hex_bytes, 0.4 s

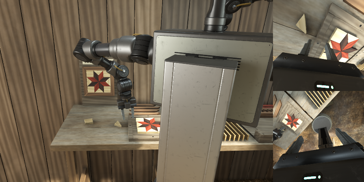R 368 201 924, 0 100 0, 89 0 -46, 110. L -39 580 1093, 11 99 2, 97 -11 22, 46. Base. Camera 654, 1 35 94, 100 -2 0

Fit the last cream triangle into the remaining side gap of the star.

80080080080080080000098254C885919817617940800800800
